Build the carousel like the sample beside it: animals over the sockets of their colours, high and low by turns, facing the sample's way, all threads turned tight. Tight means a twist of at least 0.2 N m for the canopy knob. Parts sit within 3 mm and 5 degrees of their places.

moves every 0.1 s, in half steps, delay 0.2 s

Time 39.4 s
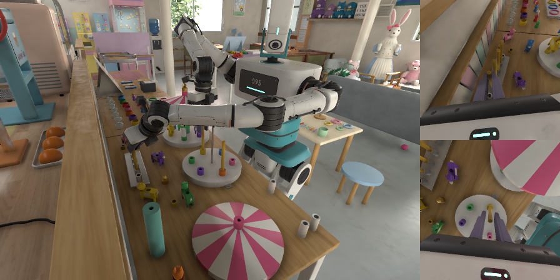C528 R495598456500600500565500576025e474504524 L430600422446571546565500576011e541551390

R492446499 L532452493500502500500
R476456498500500500505e506492515 L557462487500504500500
R458464495e502498512 L586468482500508500500
R436472493e492508509 L607474479502512498500e585478427
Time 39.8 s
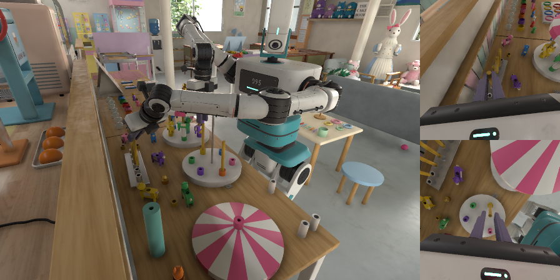C528 R494586456500600500565500576025e475502528 L435589421446571546565500576011e548545383

R414480492e485516506 L616480483502516498500
R400488489e482520499 L619486490500518498500
R396494489e483524493 L622492498500520498500
R394498488e484524487 L621492504500520498500
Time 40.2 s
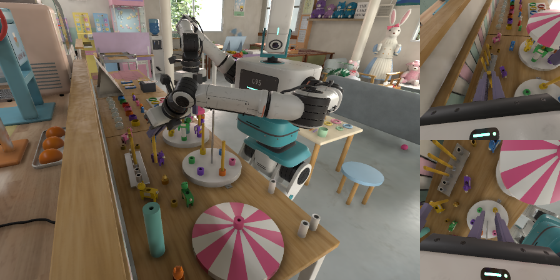C528 R478580454500600500565500576030e472505529 L457584417450570550571501570011e568541368

R392500488e485524481 L622494512500518498500
R392504490e484526475 L620496524500518498500
R394506488e485528469 L618500534502518498500
R394510488e486532461 L614502543500518498500
